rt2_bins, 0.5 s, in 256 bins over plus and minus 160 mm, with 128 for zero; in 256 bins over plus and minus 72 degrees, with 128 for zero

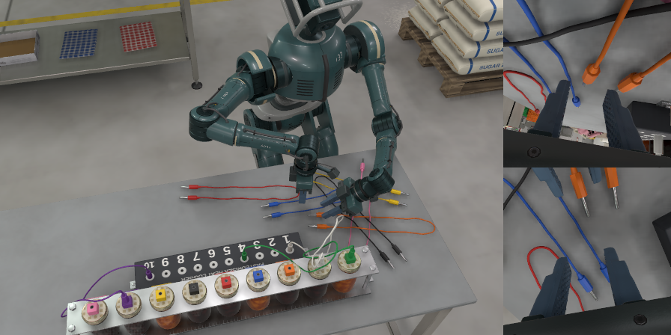R 437 -230 925, 1 0 -100, 86 -50 1, 36. L 480 -163 859, -30 -64 -71, 91 -41 -1, 36. Base. Camera 1150 -720 2050, -59 26 -76, 41 91 -1

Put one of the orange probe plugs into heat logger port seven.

0 128 128 128 128 128 128 172 126 124 107 128 128 126 172 128 128 128
